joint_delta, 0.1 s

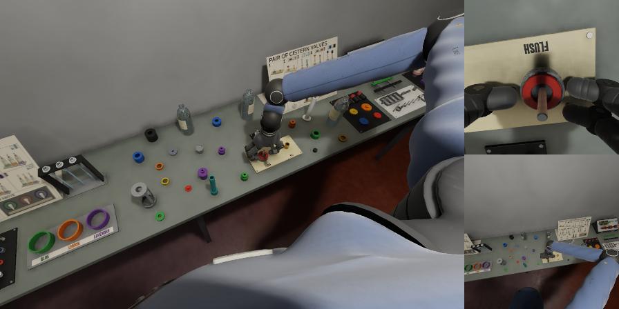R joints 79 56 -116 112 -58 -21 59, 591 -362 33, 3 -1 -100, 12 99 -1, 48, tips 0 -36 159, 15 35 160, -15 34 160. Torso joints 908. Base. Head -21 57. Camera 122 -34 890, 51 -19 -84, -36 -93 0

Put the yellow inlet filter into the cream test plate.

R520505498517485507513501t500500500i500500500m500500500 E501500
